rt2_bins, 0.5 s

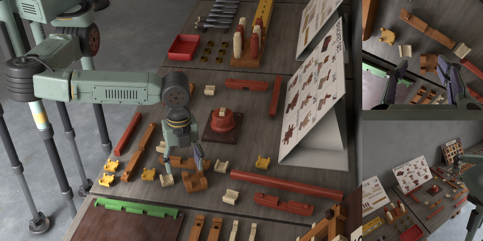R 692 -153 76, -1 0 -100, 70 72 -1, 70. Base. Camera 1236 -898 939, -46 64 -61, 84 53 -8

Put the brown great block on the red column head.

0 128 128 128 128 128 128 107 148 129 128
